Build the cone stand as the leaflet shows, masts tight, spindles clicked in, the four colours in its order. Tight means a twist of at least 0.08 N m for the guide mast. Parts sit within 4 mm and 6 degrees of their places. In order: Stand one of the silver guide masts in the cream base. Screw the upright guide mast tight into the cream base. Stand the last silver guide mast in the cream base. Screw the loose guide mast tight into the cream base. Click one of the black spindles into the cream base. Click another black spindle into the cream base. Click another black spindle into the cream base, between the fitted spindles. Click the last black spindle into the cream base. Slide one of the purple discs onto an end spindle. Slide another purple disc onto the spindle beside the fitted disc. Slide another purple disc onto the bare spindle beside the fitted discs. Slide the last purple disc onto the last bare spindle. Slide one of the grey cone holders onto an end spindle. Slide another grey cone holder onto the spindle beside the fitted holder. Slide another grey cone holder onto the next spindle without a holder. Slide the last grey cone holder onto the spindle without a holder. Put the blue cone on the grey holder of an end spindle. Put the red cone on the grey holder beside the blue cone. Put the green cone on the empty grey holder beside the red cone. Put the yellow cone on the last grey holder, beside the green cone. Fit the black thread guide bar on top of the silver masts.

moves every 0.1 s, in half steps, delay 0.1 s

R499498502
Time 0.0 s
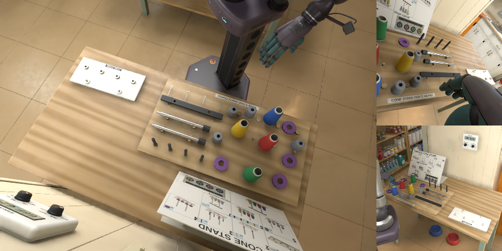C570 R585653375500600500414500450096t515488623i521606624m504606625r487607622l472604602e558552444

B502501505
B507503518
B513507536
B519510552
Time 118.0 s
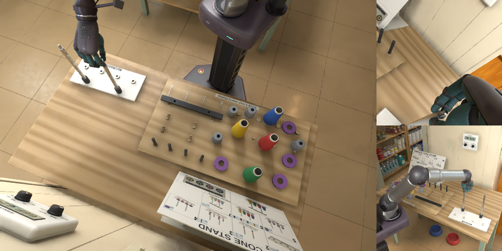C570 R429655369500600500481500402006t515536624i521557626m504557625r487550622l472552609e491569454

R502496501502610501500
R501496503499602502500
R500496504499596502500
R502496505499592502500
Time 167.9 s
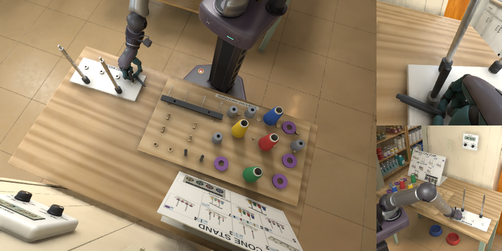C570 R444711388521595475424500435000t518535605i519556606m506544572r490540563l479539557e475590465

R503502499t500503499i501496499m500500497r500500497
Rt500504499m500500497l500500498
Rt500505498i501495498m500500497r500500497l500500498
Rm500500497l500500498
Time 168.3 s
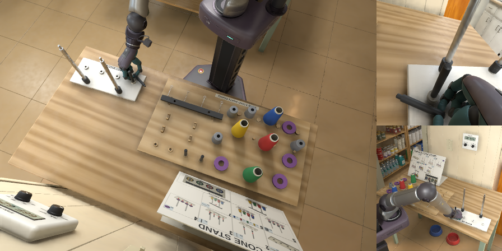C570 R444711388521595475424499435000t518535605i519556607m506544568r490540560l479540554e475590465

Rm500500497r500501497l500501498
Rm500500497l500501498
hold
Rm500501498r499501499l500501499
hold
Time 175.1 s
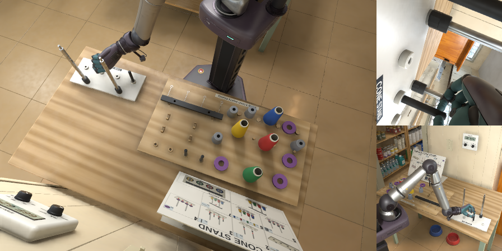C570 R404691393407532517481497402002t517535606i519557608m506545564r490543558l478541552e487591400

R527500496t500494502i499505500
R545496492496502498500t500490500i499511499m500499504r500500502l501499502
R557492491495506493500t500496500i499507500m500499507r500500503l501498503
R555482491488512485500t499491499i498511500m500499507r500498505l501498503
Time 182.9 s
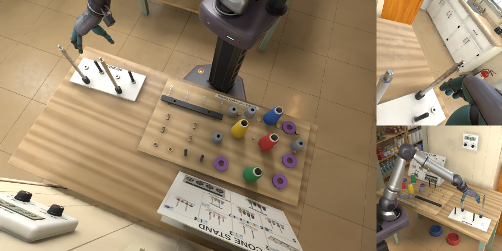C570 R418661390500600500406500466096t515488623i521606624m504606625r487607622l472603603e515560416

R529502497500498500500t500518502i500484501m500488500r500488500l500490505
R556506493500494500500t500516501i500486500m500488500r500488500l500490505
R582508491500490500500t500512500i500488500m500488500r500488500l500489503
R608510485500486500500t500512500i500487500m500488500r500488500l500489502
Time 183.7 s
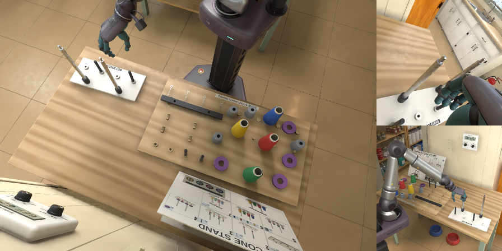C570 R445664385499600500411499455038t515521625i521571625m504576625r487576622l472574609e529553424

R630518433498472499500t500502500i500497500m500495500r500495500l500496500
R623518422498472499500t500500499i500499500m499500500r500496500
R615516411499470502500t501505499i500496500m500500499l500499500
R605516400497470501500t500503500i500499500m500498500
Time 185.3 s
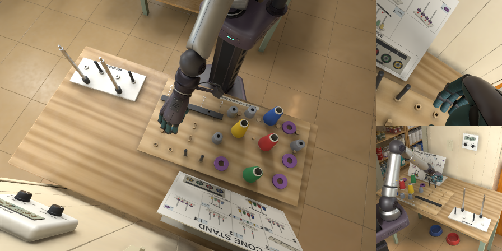C570 R497676312498600496455495411029t515525624i521568625m504568625r487569622l472571609e538564396

R542538403497486501500
R528538434497490501500
R518534462
R508524484
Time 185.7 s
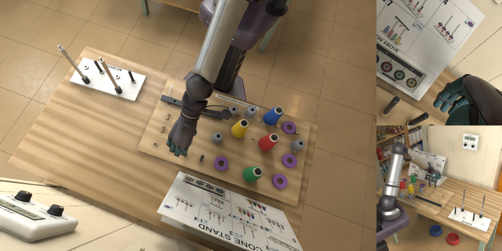C570 R503682299498600495461495408029t515525624i521568625m504568625r487569622l472571609e539571387

hold
hold
hold
hold
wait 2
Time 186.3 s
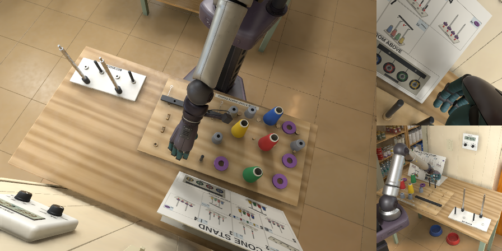C570 R503684298498600494461494408029t515525624i521568625m504568625r487569622l472571609e538573385

R498498504
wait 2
R500498504
hold
R500498504
hold
R498502504499498502500
R500510504
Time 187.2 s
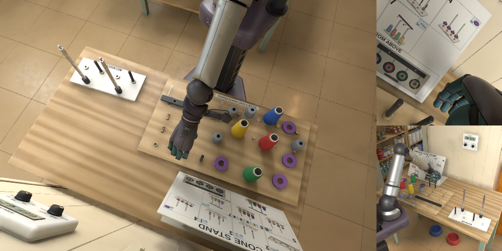C570 R503684298498600494461494408029t515525624i521568625m504568625r487569622l472571609e538573386

R500526504
R500544504
R498558504
R499566502
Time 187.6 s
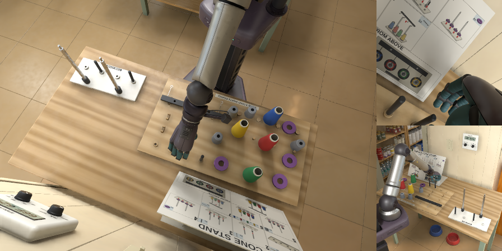C570 R503689298497600494462494408029t515525624i521568625m504568625r487569622l472571609e535575383

R499560502t500505500i500495500m500495500r500495500l500495500
R501548503
R501534503i500495500m500495500r500495500l500495500
Rt500504500i500495500m500495500r500495500l500494500
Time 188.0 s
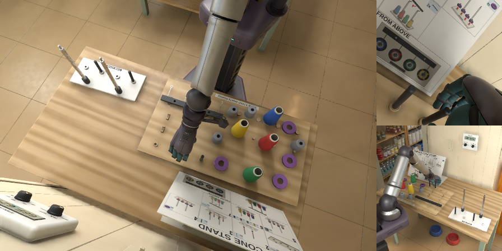C570 R503698298497600494462494408020t515529624i521564625m504564625r487564622l472566609e532580380

Rt500504500i500495500m500495500r500495500l500494500
Rt500504500i500495500m500495500r500495500l501494500
Rt500504500i500495500m500495500r500495500l501494500
Rt500504500i500495500m500495500r500495500l500494500
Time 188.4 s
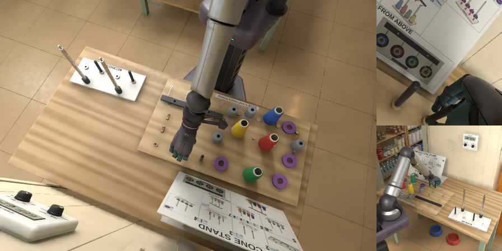C570 R503700298497600494462493408010t515534624i521558625m504558625r487558622l472559609e531581379

Rt500504500i500494500m500495500r500494500l500495500
Rt500499500i500499500m500495500r500495500
Rt500507498i500496498m500499499r500495500l500497500
Rt501514495i500494497m500499498
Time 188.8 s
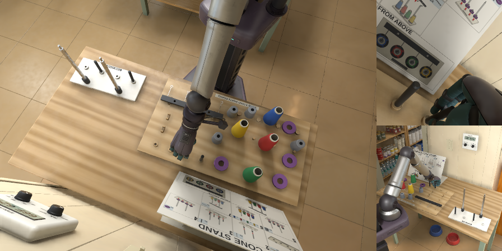C570 R503700298497600494462493408006t515533625i521555626m504553626r487552622l472553610e531580379

R500498504
R501490503i499493497m501496498l500499500
R499478502i499492497
R499464502m501494498
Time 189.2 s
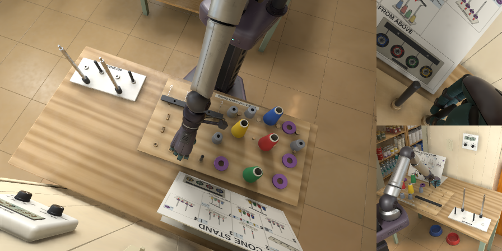C570 R503699298497600494462493408003t515538624i521555625m504556625r487549622l472551610e531580380

R496452507
R488446527500504500500t501511496
R476446550500506500500t501512496
R460450580500510500500i499492497
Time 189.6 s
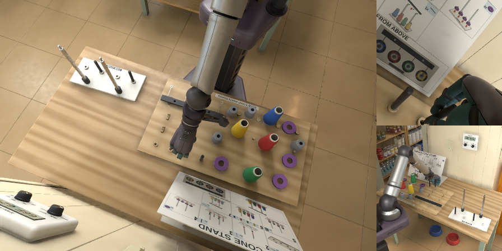C570 R502692300497600494461493408003t515537624i521554625m504555626r487549622l472551610e533575384

R447458605500512500500t501513496m500494497
R437464623500516500500
R434470630500518500500
R434474633500520500500i499491497
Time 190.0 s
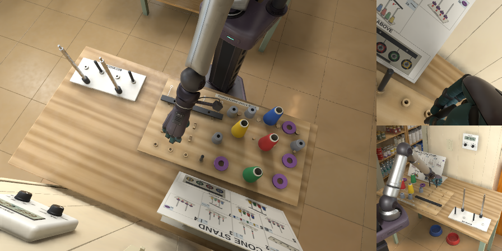C570 R494686315497600494455493411003t515537624i521554625m504555626r487549622l472551610e527566396

R433476634502522501500t502514495e464460585
R432478634502524501500t502515495e469464585
R429480634501526498500i499490496m501494497e473468585
R427482633501526498500e478474581
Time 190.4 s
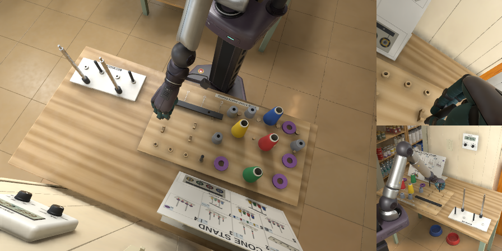C570 R483682336495600495444493417002t516538624i521555626m504555626r487549622l472551610e522560410

R426482631501526498500
R421480628500526500500
R417480623500526500500
R408480619500526500500
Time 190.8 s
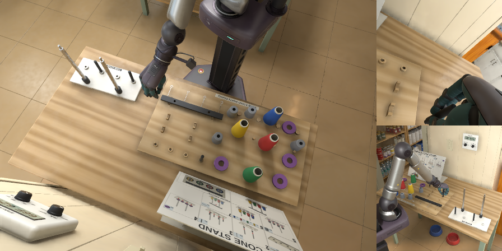C570 R471679356495600495433493426002t516538624i521554626m504555626r487549622l472551610e519556423

R402482613500526500500
R393482604502526501500
R383482592502524501500
R376486577502522501500
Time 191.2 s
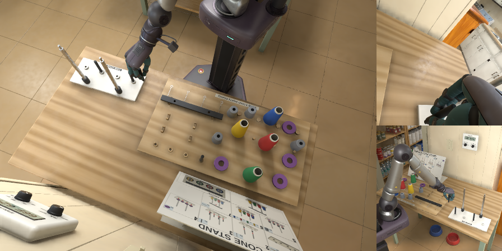C570 R455676374495600496423493436002t516538624i521554626m504555626r487549622l472551610e515556432

R369496564500522500500
R374522554500520500500
R388550545500518500500
R417574533500516500500
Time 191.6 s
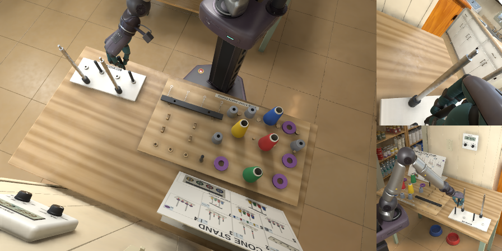C570 R435677383495600497416494446002t516538624i521554626m504555626r487549622l472551610e504561434

R445586523499512502500
R473578513499510502500
R489562508
R498536504
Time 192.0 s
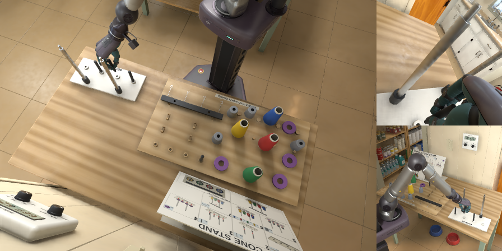C570 R425690387495600497413494452002t516538624i521554626m504555626r487549622l472551610e493568432

hold
hold
hold
R502500501
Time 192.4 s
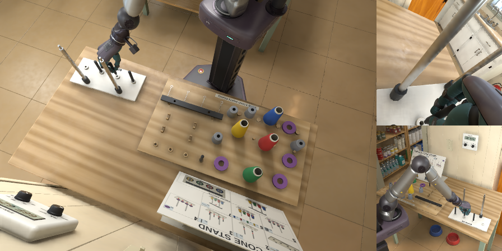C570 R425693387494600497412494452002t516538624i521554626m504555626r487549622l472551610e491570432

hold
hold
hold
R503498499
Rt501515494m500493496
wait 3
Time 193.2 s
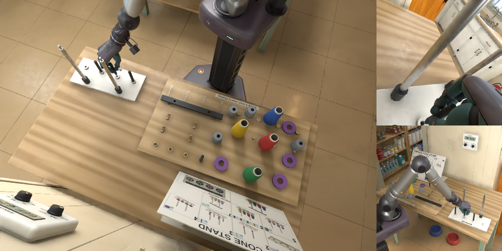C570 R425693387494600497412494452002t516538624i521554626m504554625r487549622l472551610e491570432

R502500501
R502500501499500502500
hold
R504500500498500504500
R504502500498500504500t500514495
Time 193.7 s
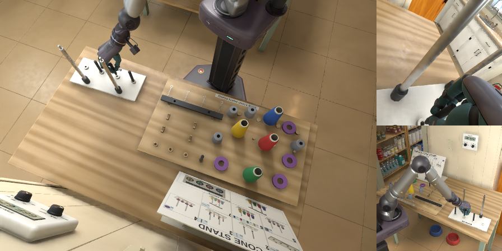C570 R425693387493600497412493452002t516538624i521554626m504554625r487549622l472551610e491570432

R504502500497500505500
R504504502
R504506502500500504500
R502508501
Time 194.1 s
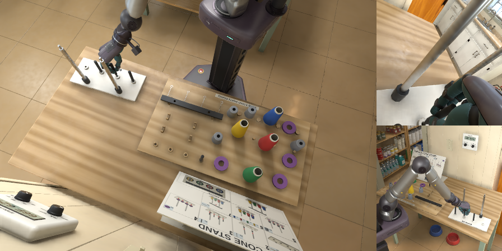C570 R426694387491600496413490452002t516538624i521554625m504554625r487549622l472551610e490571433

R502510501
R502512501499500502500
R502514501
R502514501
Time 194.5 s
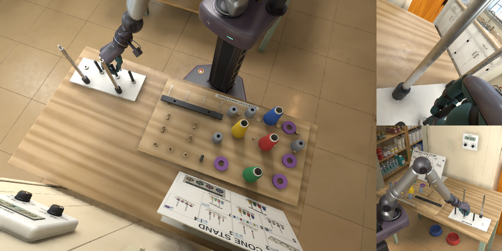C570 R426696386490599496413489452002t516537624i521554625m504554625r487549622l472551610e489572432

R502514501
R502512501
R501512503
R501510503
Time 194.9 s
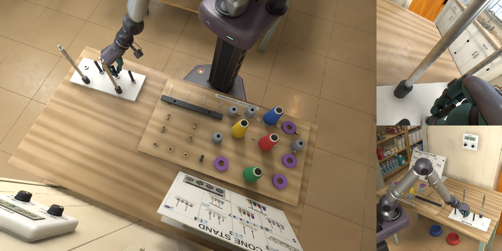C570 R426698386490599496413489452002t516538624i521554625m504554625r487549622l472551610e487573432

hold
R502506501
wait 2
R502502501t500507498i500495498m500497499
R502498501t500501500i500501500m500500501
R502486501t500498500i500502500m500502500r500502500l500502500
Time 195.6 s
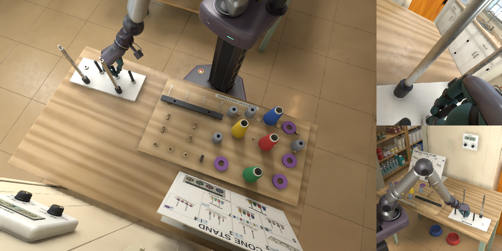C570 R425699387489599496413489453002t515537624i521554625m503554625r487549622l472551610e487574432

R502472501t500496500i500504500m500504500r500505500l500505500
R503444499500498500500t500490500i500512500m500513500r500516500l500515500
R509416500t500487500i500513500m501513500l500515500
R525394500500494500500t500493500i500509500m501508500r501509499l500509500
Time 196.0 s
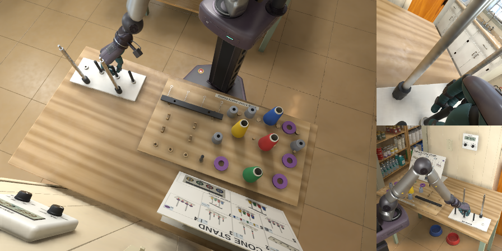C570 R425694386490599496413489452019t515530624i521563626m503564626r487559622l472561610e492569433

R547386497500490500500i500503500r500507500l501507500
R581398493500486500500
R607420491501484498500
R631450488501480498500r500501500
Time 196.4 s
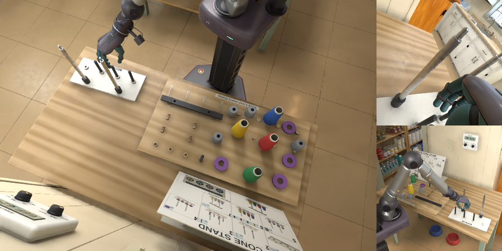C570 R433677386490599495416489448029t515525624i521569626m504568625r487569622l473570610e507558437

R642472484501480498500
R645490475501478498500
R643498465501476498500
R637504446501476498500
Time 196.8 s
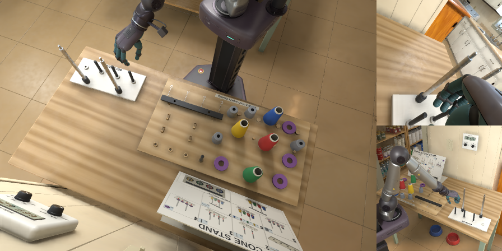C570 R455672382491599494422489439029t515525624i521569626m504568625r487569622l473571610e520553440

R630506430501474498500
R618506413501474498500
R609506401502474496500
R597504389501474498500
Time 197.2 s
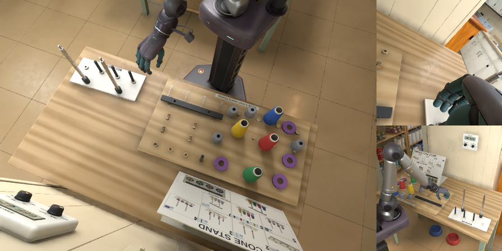C570 R475673371492600494431490428029t515525624i521569626m504568625r487569622l473571610e527552434

R589504382501474498500e513508437
R582504376501472498500
R576504373501472498500
R571504370501474498500
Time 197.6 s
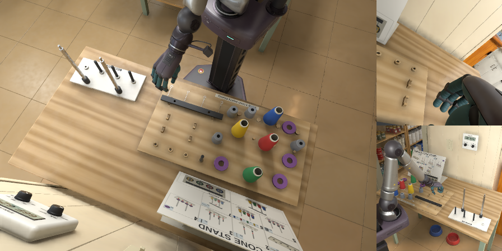C570 R489674353494600494442492419029t515525624i521569626m504568625r487569622l473571610e530553423

R568504366501474498500
R567504366501476498500
R567504366500476500500
R566504367498478499500
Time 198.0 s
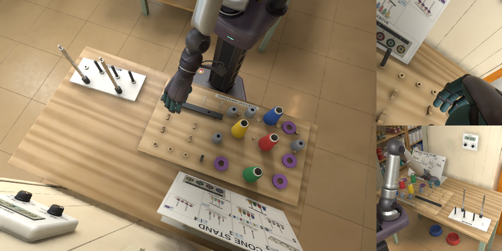C570 R500675331496600495454493412029t515525624i521569626m504568625r487569622l473571610e536557409

R566506367498478499500
R563510368498480499500
R562514370500482500500
R557522383500486500500
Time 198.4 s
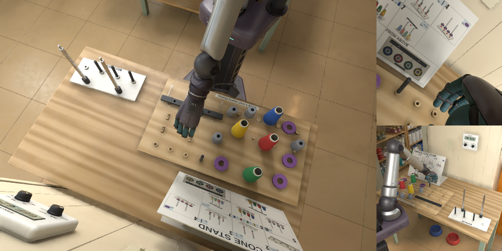C570 R510677310497600494465494407029t515525624i521569626m504568625r487569622l473571610e544565394

R551528400500488500500
R535532430498492499500
R520532458
R509522482498498499500
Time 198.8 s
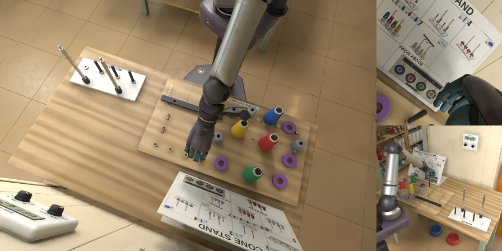C570 R518682294498600495471494405029t515525624i521569626m504568625r487569622l473571610e549573385

hold
hold
R501500503
hold
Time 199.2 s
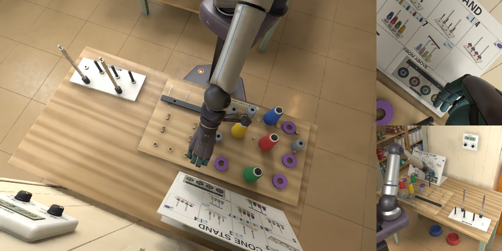C570 R519684292498600494471494404029t515525624i521569626m504568625r487569622l473571610e549574383

hold
R497508505
R497518505
R497536505
R497550505
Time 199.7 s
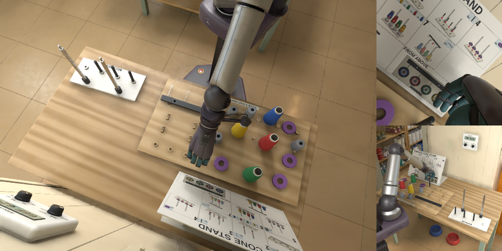C570 R518686293498600494471494404029t515525624i521569626m504568625r487569622l473571610e547575383

R498562504498498499500
R498566504t500504500i500494500m500495500r500495500l500496500
R498556504
R501542503t500504500i500494500m500495500r500495500l500495499
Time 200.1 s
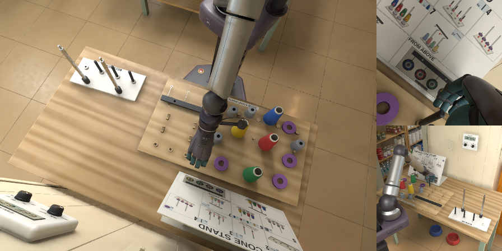C570 R518696293498600494472494404024t515527624i521566626m504566625r487566622l473569610e538579379

R501524503t500504500i500494500m500495500r500495500l500494499
R501512503499502502500i500494500m500495500r500495500l500495500
Rt499503500i500494500m500495500r500495500l500496500
R501500503500500500500t499504500i500494500m500495500r500494500l500496500
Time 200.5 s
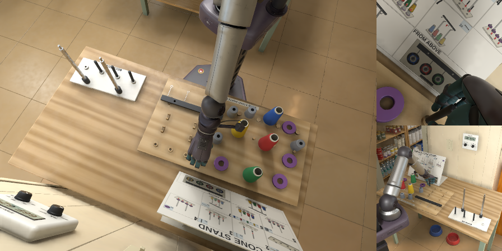C570 R518700293498600494471493404013t516531624i521558626m504559626r487560622l473562609e536581378

Rt500504500i500494500m500495500r500494500l500495500
Rt500504500i500495499m500494499r500494500l500495500
R498498504t500501500i500497499m500499500r500493500l500493500
Rt501507498i499495498m500499499l500493500
